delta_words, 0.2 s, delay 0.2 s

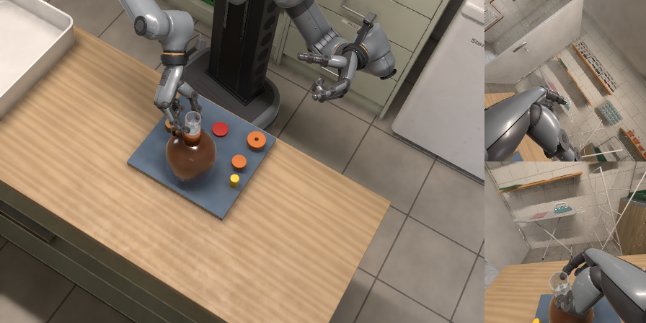R 1 1231 769, 57 71 -41, -69 13 -72, 17, tips 15 23 123, 25 68 125, 6 45 64, -14 43 56. L 262 1091 812, -97 -8 -21, -21 -1 98, 72, tips 17 13 122, 29 -105 124, 6 -47 86, -13 -42 87. Camera 1476, 9 88 48, 99 -10 0

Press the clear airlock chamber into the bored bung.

R left 1 up 1 away 1 tipaway 0 close 15t506530490i497471487m500500500r500500500 L away 1 close 3t500498501i500505501m500503489r500502480
